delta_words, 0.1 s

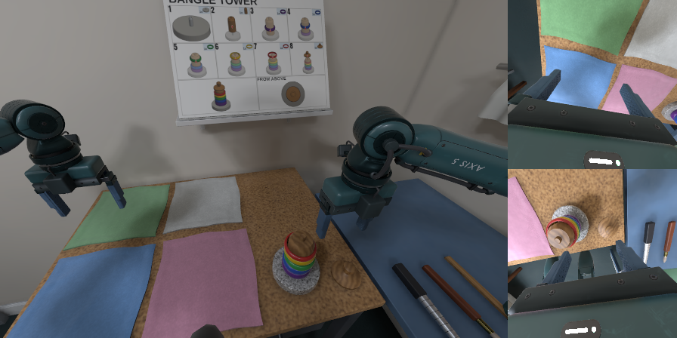R 180 321 251, 0 100 0, 98 0 21, 83. L -376 326 315, 0 100 0, 98 0 21, 110. Base. Head -12 35. Camera 1307, 0 57 82, 100 0 0

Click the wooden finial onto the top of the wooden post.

R right 38 down 19 near 4 tipaway 0 close 4 L right 0 B500500500 E500501
